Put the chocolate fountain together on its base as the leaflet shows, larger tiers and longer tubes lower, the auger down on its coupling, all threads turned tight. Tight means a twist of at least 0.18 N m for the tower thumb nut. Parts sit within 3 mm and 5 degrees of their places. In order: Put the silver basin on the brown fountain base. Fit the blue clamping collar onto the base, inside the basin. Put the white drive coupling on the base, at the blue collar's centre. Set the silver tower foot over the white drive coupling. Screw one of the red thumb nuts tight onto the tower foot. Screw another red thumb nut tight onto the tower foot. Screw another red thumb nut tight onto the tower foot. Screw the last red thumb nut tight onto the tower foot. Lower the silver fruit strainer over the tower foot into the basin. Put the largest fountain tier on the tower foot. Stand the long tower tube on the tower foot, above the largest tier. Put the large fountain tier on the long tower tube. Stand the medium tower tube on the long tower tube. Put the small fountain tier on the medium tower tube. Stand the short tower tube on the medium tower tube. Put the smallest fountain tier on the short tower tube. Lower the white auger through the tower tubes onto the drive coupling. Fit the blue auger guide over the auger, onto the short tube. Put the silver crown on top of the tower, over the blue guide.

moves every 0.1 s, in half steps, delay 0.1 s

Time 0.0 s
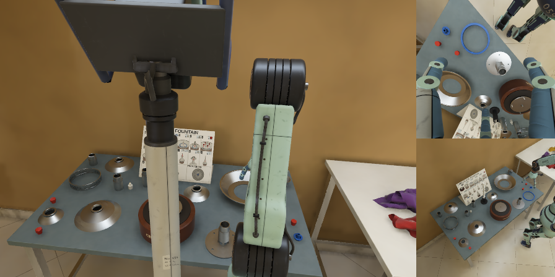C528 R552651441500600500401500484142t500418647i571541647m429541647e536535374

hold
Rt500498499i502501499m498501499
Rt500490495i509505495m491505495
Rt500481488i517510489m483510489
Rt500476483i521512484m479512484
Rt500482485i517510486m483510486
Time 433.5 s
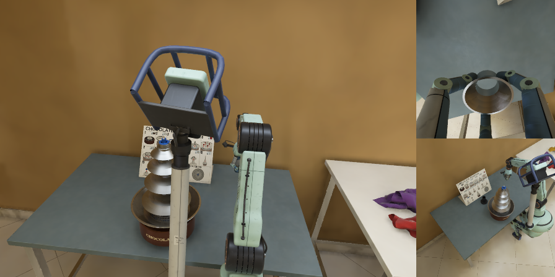C528 R547680513502600503581497559042t500475646i526515646m474515646e540593427

hold
B500502500
B499505500
B499510500
Rm527486486 B498516500
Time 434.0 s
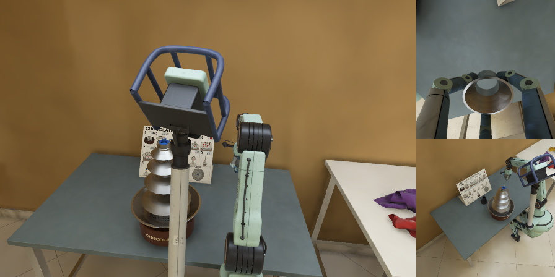C528 R546680513501600503581497559042t500475646i526515646m474515646e539593428

B497521500
B496525500
B496529501
B496532501
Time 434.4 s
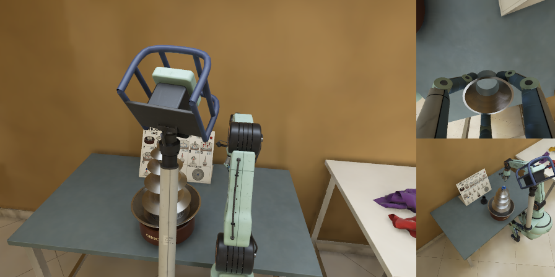C528 R538680513501600503581497559042t500475646i526515646m474516646e531593427

B496534500
B495536500
B495537501
B495537501
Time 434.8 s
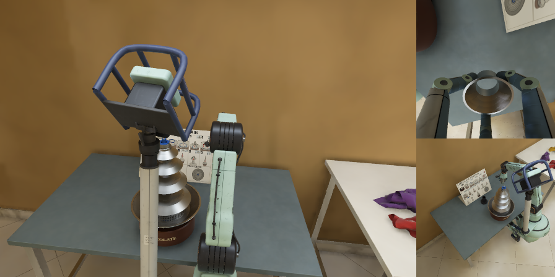C528 R523680512501600503581497559042t500475646i526515646m474516646e516593427

B496535500
B496533500
B496531500
B496528500
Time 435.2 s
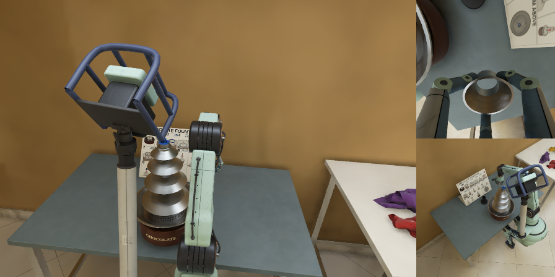C528 R507680512501600503581497559042t500475646i526515646m474516646e501593426

B497524500
B497520501
B498515501
B499509500
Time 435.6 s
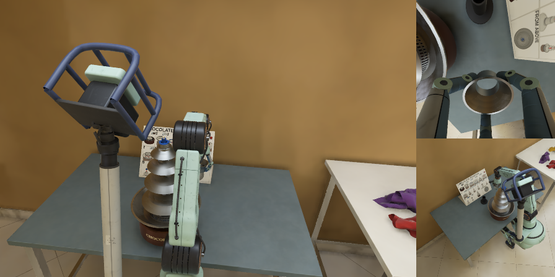C528 R496680511502600503580497559042t500475646i526515646m474516646e490593426

B500504500
hold
hold
hold
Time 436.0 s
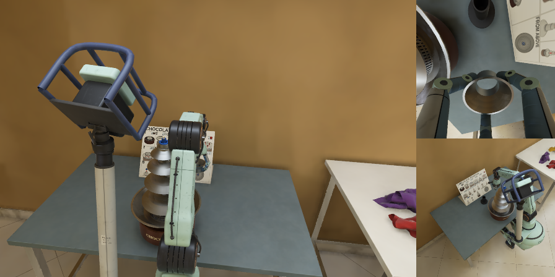C528 R493680511501600503580497559042t500475646i526515646m474516646e487593426

hold
R500496500
R499484499e500486497
R500468497e500468497
R500456497e500456497
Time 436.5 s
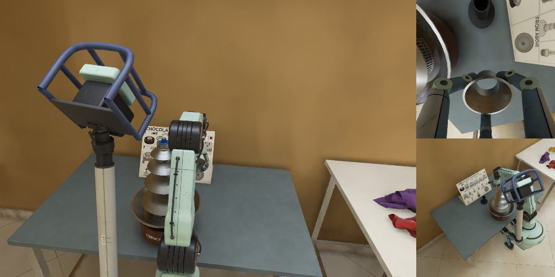C528 R493678511501600503580497559042t500475646i526515646m474516646e487592426

R500446500e500454497
R500446500e500456497
R501456501e499458499
R501460501i473486486e500458500
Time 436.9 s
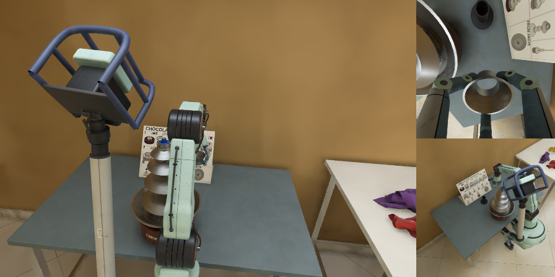C528 R493667511501600503580497559042t500475646i526515646m474516646e487582425

R500460503e500458500
R499462501e500460500
R500462500e500460500
R501466501e500460503
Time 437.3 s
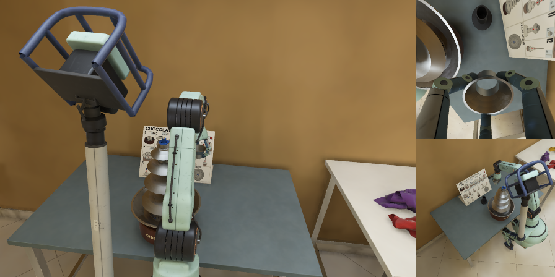C528 R493658511501600503580497559042t500475646i526515646m474516646e487573425

R501478501e501466504
hold
hold
hold
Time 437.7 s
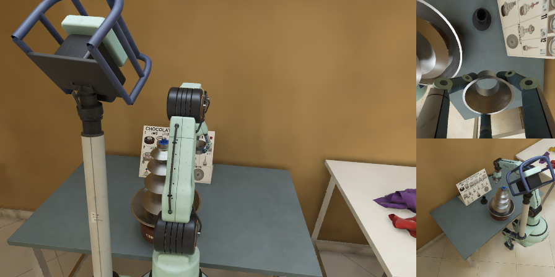C528 R493653511501600503580497559042t500475646i526515646m474516646e487567426

hold
hold
R500486500
R496470496
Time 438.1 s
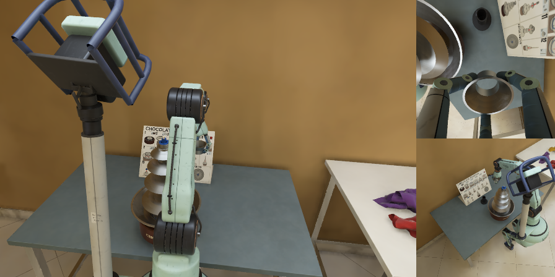C528 R493653511501600503580497559042t500475646i526515646m474516646e487567426

R486450480
R474436461
R462426444
R458424437
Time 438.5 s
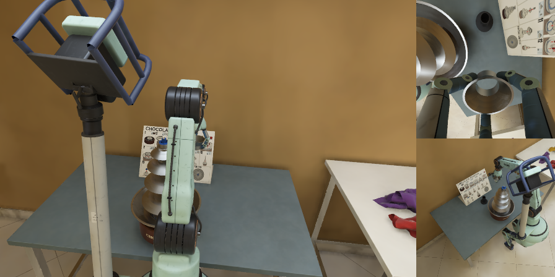C528 R490644507502600503580497559042t500475646i526515646m474516646e486564419

R457426436
R457424436
R454422433
R455422431
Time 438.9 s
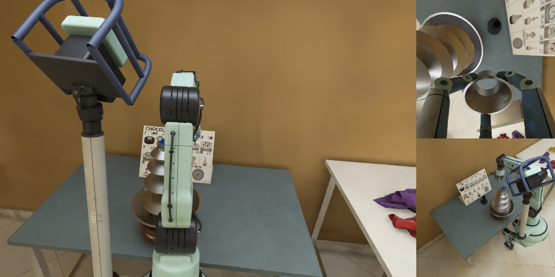C528 R481627493502600504580496559042t500475646i526515646m474516646e485559404

R457424433
R455422434
R455422434497500503500
R455428434
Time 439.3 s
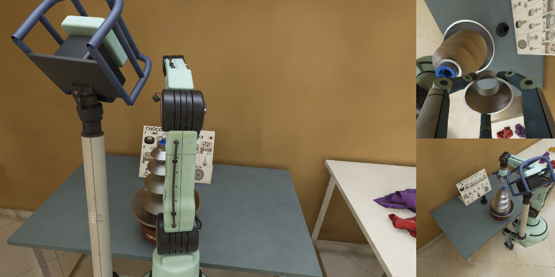C528 R472611479502600504580496559042t500475646i526515646m474516646e488558391

R455444434
R457470438
R473522462
R490564487
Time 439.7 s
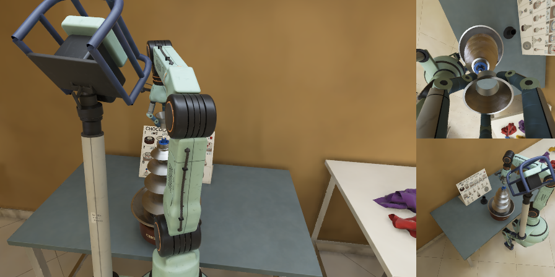C528 R462599464501600503580497560042t500475646i526515646m474516646e494558384

R499566499
R500540500
R500518500
hold
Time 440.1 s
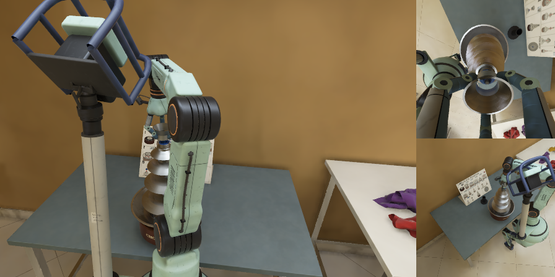C528 R461610463501600502580498560042t500475646i526515646m474516646e495558382

hold
hold
R500500500
R501504499
R503508500
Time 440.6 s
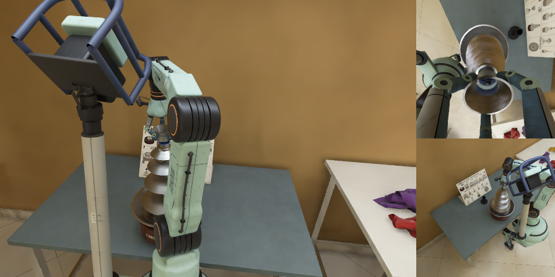C528 R461611462501600502580498560042t500475646i526515646m474516646e495558381

R503510500501502499500
R501510499
R500510500
R500510500
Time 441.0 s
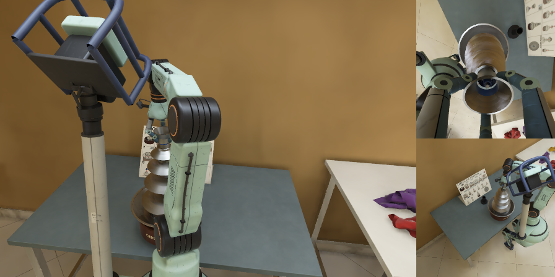C528 R462614462501600503581497559042t500475646i526515646m474516646e495558381

R500510500
R500510500
R500510500
R500510500
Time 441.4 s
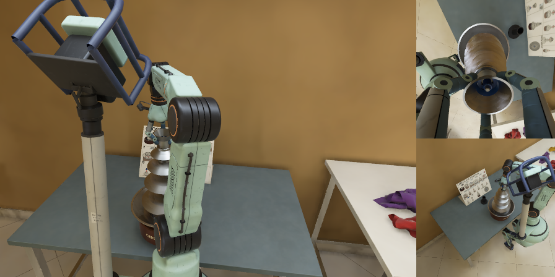C528 R462616462501600503581497559042t500475646i526516646m474516646e495558381

R500510500
R500510500
R500510500
R500510500
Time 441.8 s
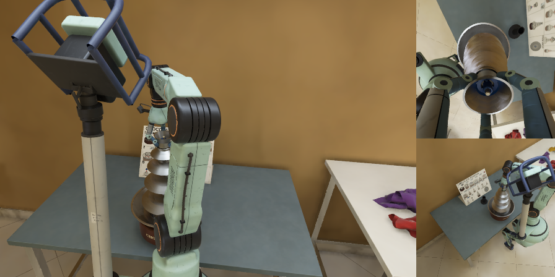C528 R462618462501600503581497559042t500475646i526516646m474516646e495558381

R500510500
R500500500
hold
hold
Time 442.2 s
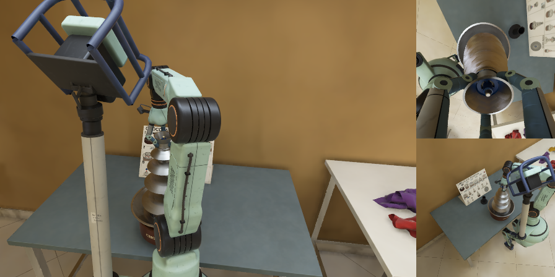C528 R462619462501600503581497559042t500475646i526516646m474516646e495558380

hold
R500500500
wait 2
R499500499
R499498499
Rt500519492i473487486
R499500499t500514495i480490492m520490492
Rt500504498i494497498m506497498
Rt500499500i501500500m499501500
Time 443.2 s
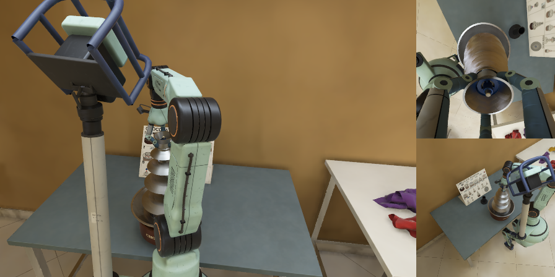C528 R461619462501600503581497559042t500474646i526516646m473516646e495558380

Rt500497500i503501500m497501500
Rt500494500i504502500m496502500
Rt500478500i516509500m484509500
Rt500479500i516509500m484509500
Rt500485500i511506500m489506500
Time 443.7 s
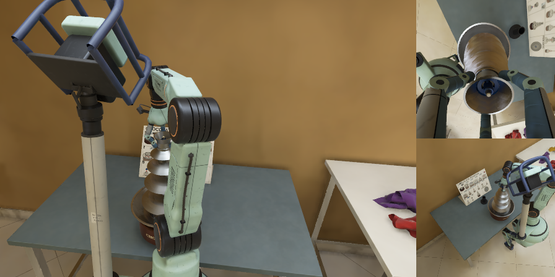C528 R461618462501600503581497559058t500465646i533519646m467519646e495558380

hold
hold
hold
R500498500
hold
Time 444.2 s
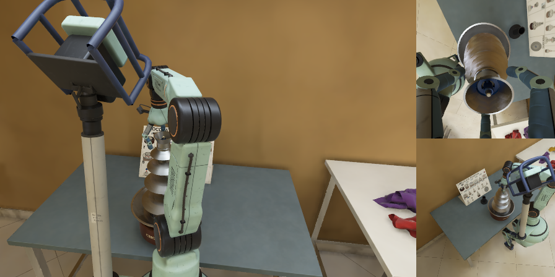C528 R461618462501600503581497559084t500450646i543525646m457525646e495558380

hold
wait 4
R500490500
R500482500
R501476499
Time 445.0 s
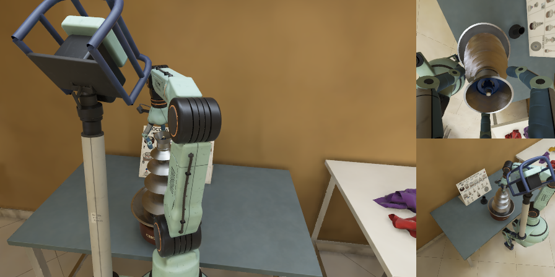C528 R461617462501600503581497559084t500450646i543525646m457525646e495558380

R500474500
R500472500
R500472500
R500472500
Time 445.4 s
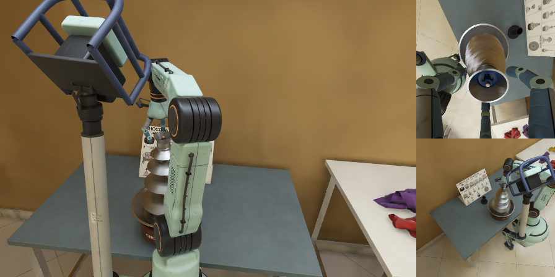C528 R461612462501600503581497559084t500450646i543525646m457525646e495558381

R500472500
R501474496
R504472487
R509466470
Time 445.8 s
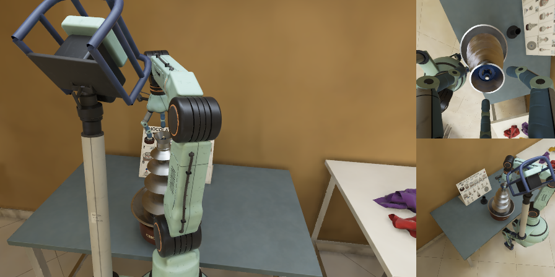C528 R462606462501600503581497559084t500450646i543525646m457525646e495558381

R516462455
R520460445
R519460446
R512470459
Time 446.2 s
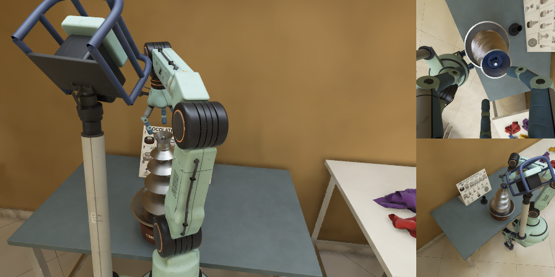C528 R465598453501600503581497559084t500450646i543525646m457525646e499559375

R508482474
R504492490
hold
R500500500
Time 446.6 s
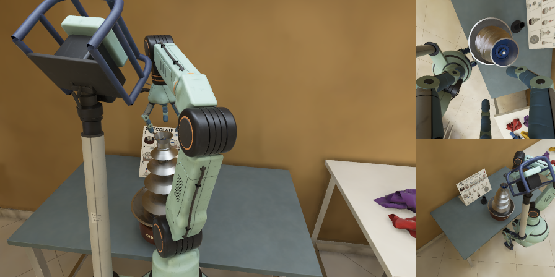C528 R467593447501600503581497559084t500450646i543525646m457525646e502560371

hold
hold
hold
hold
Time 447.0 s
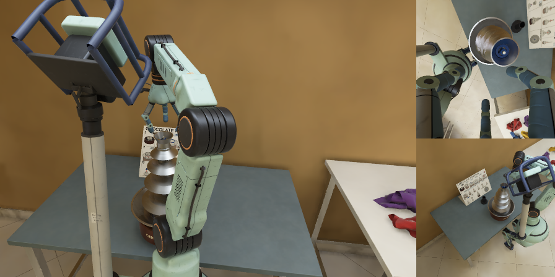C528 R467593446501600503581497559084t500450646i543525646m457525646e502560371

hold
hold
hold
hold
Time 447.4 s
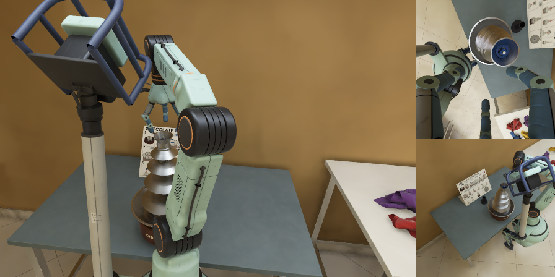C528 R467593446501600503581497559084t500450646i543525646m457525646e502560371

done
